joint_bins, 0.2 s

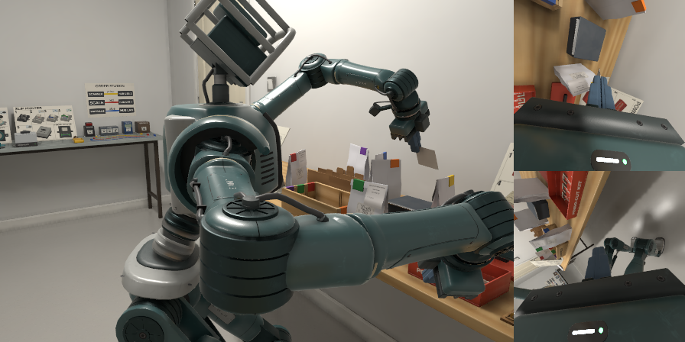R joints 80 83 -83 109 -50 68 -159, 397 -277 126, 5 71 -71, -6 -70 -71, 0. L joints 130 22 -118 93 -90 90 9, 540 179 266, 42 44 -80, 65 47 60, 0. Torso joints 278. Base. Camera 118 -849 435, -1 97 -22, 100 1 0

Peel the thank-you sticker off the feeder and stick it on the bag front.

128 128 128 128 128 128 128 0 140 146 130 153 111 104 94 0 129 128 128 128
